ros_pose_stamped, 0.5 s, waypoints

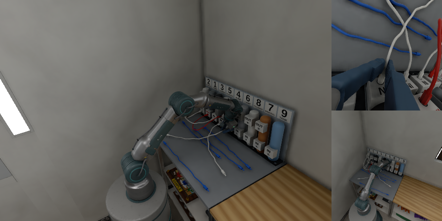R 692 91 63, 2 41 -91, 2 91 41, 6. Base. Camera -55 -765 867, 33 82 -48, 89 -43 -13
pose: {position: {x: 0.6920, y: 0.0906, z: 0.0632}, orientation: {x: 0.009, y: 0.978, z: 0.208, w: 0.008}}
gripper: {position: 0.0065}
base: {forward: 0.0000, left: 0.0000, turn_left: 0.000}

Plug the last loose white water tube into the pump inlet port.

pose: {position: {x: 0.6911, y: 0.0908, z: 0.0628}, orientation: {x: 0.010, y: 0.978, z: 0.208, w: 0.016}}
gripper: {position: 0.0041}
base: {forward: 0.0007, left: 0.0000, turn_left: 0.000}
